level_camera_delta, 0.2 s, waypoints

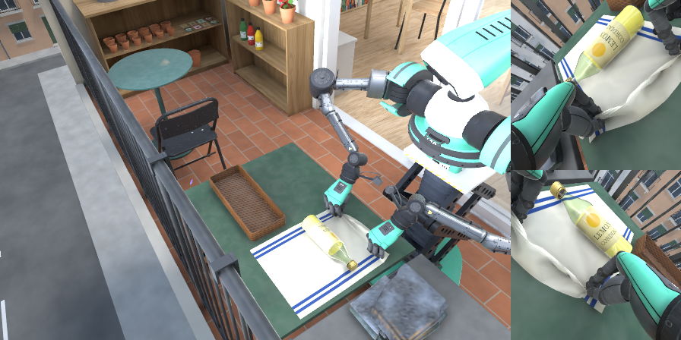R 224 1078 904, 1 100 0, -75 0 -66, 0, tips 14 36 126, 24 46 124, 8 48 126, -10 40 65, -21 39 58. L 321 1078 743, 0 100 1, 94 0 35, 0, tips 15 -34 125, 21 -48 125, 4 -47 126, -12 -47 122, -27 -48 109. Base. Camera 1093, -5 68 74, 100 8 0

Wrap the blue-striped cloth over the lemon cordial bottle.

R498504500500500500501t506543477i493485492m496483488r500500497l501500498 L499505498500500500500t500491499i500500500m500501500r500500500l500499500 B500500500
